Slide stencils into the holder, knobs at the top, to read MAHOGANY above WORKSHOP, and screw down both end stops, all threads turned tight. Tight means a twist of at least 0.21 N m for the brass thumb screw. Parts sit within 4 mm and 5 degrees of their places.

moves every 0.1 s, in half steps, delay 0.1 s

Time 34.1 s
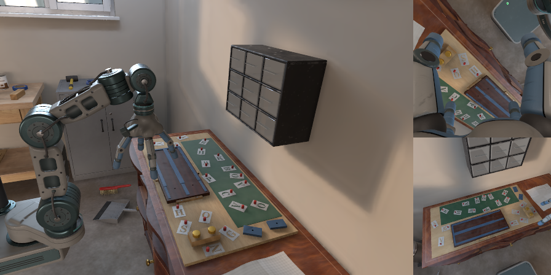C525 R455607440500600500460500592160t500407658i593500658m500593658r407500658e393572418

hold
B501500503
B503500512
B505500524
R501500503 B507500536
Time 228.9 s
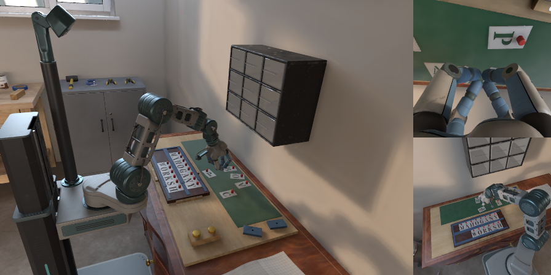C525 R527671538535590525526465590012t500484656i513500656m500515656r487500656e457578479

R532500481549584513500
R532500481550584516500
R536502480547582522500e507508483
R539502479546580525500
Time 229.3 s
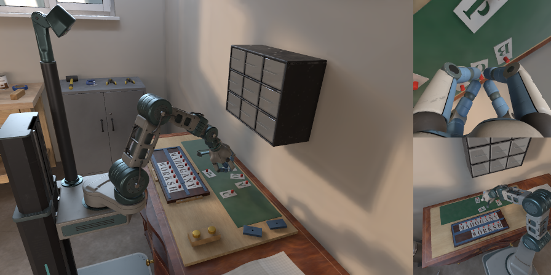C525 R534671534544584532573446541015t500483657i517500657m500517658r483500657e457578475

R541502478543574526500
R541504480537564526500
R534510481525544519500
R523514486511524509500
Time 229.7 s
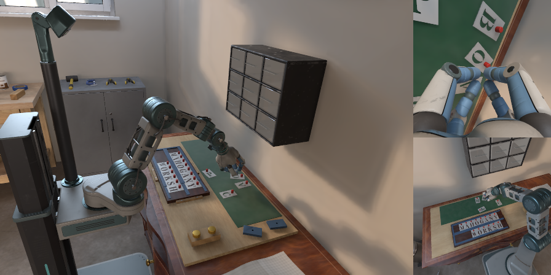C525 R543671530545583533589458485015t500483657i517500657m500517658r483500657e461580474

R513510495
R505504498502502501500
R500500500
hold
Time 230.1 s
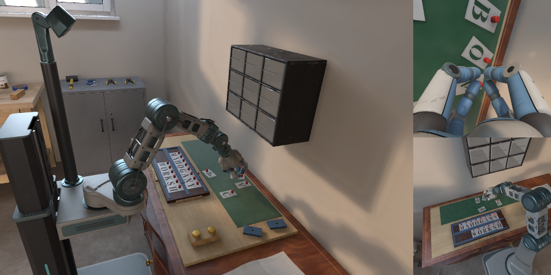C525 R545673528545583533589461477015t500483657i517500657m500517658r483500657e464581474

hold
hold
R513500516
R528500533
R545504553
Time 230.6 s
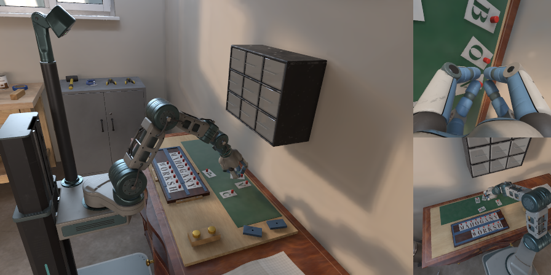C525 R546673529545583533589461477015t500483657i517500657m500517658r483500657e465582475

R553506561
R539518546
R520530525
R506530507
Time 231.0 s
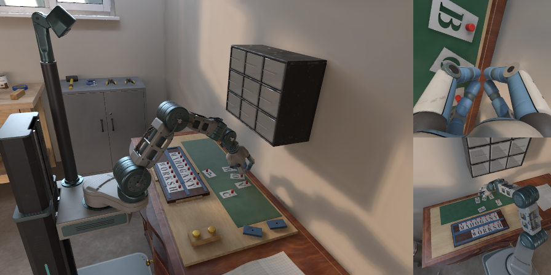C525 R555675540544583533589461478015t500483657i517500657m500517658r483500657e473587484

R500524500
R493512495
R486504488
R477500482
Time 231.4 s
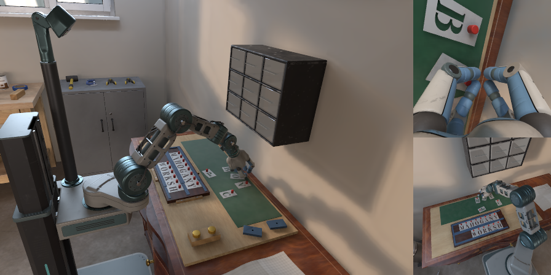C525 R556680541545583533589461477015t500483657i517500657m500517658r483500657e475589485

R470500479
R465498475
R460500471
R459500468
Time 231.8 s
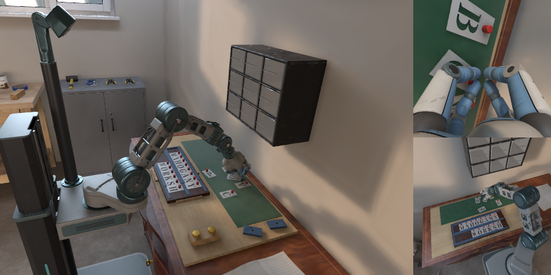C525 R550680537545583533589461477014t500483657i517500657m500517658r483500657e470586482

R461500469
R460500471
R460500471
R463500474
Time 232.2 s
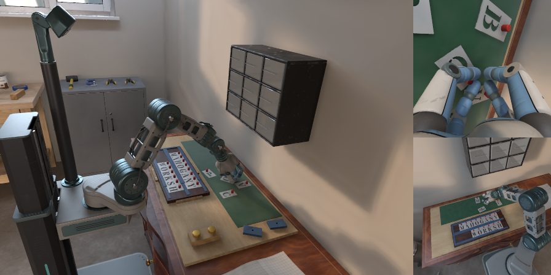C525 R541680530545583533589460477014t500483657i517500657m500517658r483500657e464582476

R469500476
R477500482
R483500489
R491496496
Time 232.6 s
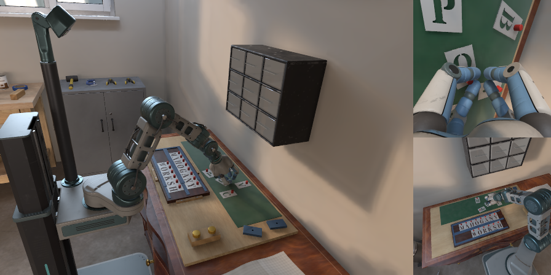C525 R535680525545583533589460477014t500483657i517500657m500517658r483500657e459579472

R498490499t500494500i505500500m500506500r494500500
R503482499497500503500
R500476500492500510500m500505500
R496478498479498524500r498500500
